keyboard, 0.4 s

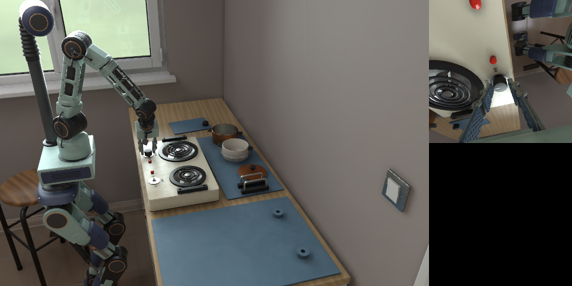R -313 905 1545, -11 91 40, -96 1 -29, 41. Base. Camera 1009, 0 49 87, 100 0 0

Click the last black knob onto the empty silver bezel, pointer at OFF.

> r10 z6
